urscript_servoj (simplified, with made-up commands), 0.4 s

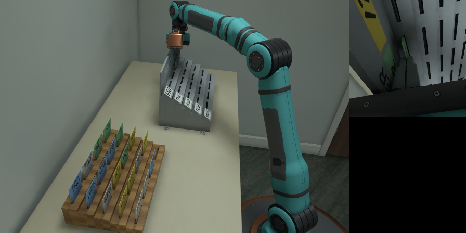R joints 53 23 70 5 92 -139, 567 -627 199, 2 13 -99, -100 6 -1, 0. Base. Camera 473 739 812, 5 -82 -58, -99 -9 4
servoj([0.9176, 0.3981, 1.2271, 0.0953, 1.6058, -2.4268])
rq_move(255)
set_base([0.000, 0.000, 0.0000])

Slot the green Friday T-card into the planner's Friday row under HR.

servoj([0.9194, 0.3943, 1.2339, 0.0986, 1.5966, -2.4297])
rq_move(238)
